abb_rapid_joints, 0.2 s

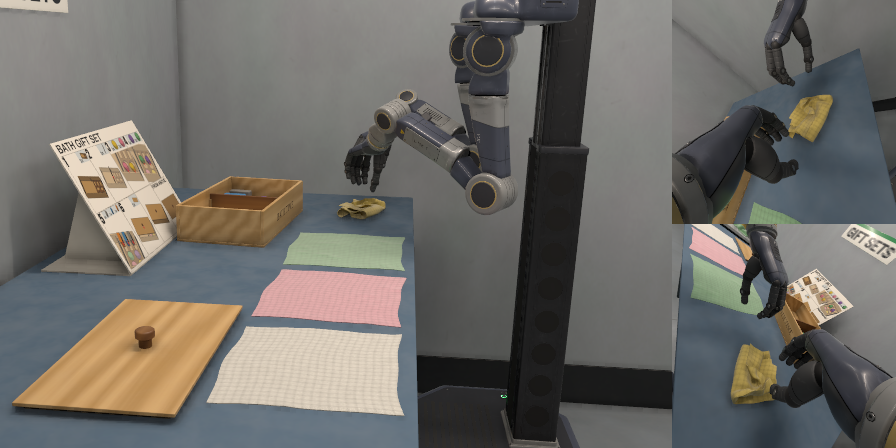R joints 48 -6 -8 118 54 -105 -73, 340 -215 122, 16 20 -97, 61 74 26, 40, tips 15 19 124, 21 74 125, 4 74 126, -12 75 122, -27 76 109. L joints -13 -1 -19 116 20 -74 -26, 343 -45 112, 8 -12 -99, -50 85 -14, 40, tips 15 -20 124, 21 -75 125, 4 -75 125, -13 -74 122, -27 -77 109. Torso joints 636. Base. Camera 252 1751 475, 9 -96 -26, -99 -10 2
T_ROB_R: MoveAbsJ [48.4,-6.2,-7.9,118.2,53.6,-104.5,-72.9], vmax, fine, tool0;
T_ROB_R: g_MoveTo 40.0;
T_ROB_R: Set_thumb [14.9,19.2,124.3];
T_ROB_R: Set_index [20.9,74.2,125.5];
T_ROB_R: Set_middle [3.8,74.4,125.5];
T_ROB_R: Set_ring [-12.3,74.8,121.5];
T_ROB_R: Set_little [-27.4,76.4,109.1];
T_ROB_L: MoveAbsJ [-13.1,-1.2,-18.6,115.9,19.5,-74.1,-26.3], vmax, fine, tool0;
T_ROB_L: g_MoveTo 40.0;
T_ROB_L: Set_thumb [15.3,-19.5,124.3];
T_ROB_L: Set_index [21.0,-74.5,125.1];
T_ROB_L: Set_middle [3.8,-74.6,125.4];
T_ROB_L: Set_ring [-12.7,-74.5,121.9];
T_ROB_L: Set_little [-27.4,-76.9,109.1];
Set_torso [636.2];
Set_base [0.0,0.0,0.0];

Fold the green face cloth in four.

T_ROB_R: g_MoveTo 40.3;
T_ROB_R: Set_thumb [15.0,19.0,124.3];
T_ROB_R: Set_index [20.9,74.2,125.4];
T_ROB_R: Set_middle [3.9,74.9,125.5];
T_ROB_R: Set_little [-27.3,76.6,109.1];
T_ROB_L: MoveAbsJ [-13.0,-1.2,-18.6,115.9,19.6,-74.1,-26.4], vmax, fine, tool0;
T_ROB_L: g_MoveTo 39.8;
T_ROB_L: Set_thumb [15.4,-19.4,124.3];
T_ROB_L: Set_little [-27.4,-77.0,109.1];
Set_base [-0.8,56.3,0.1];
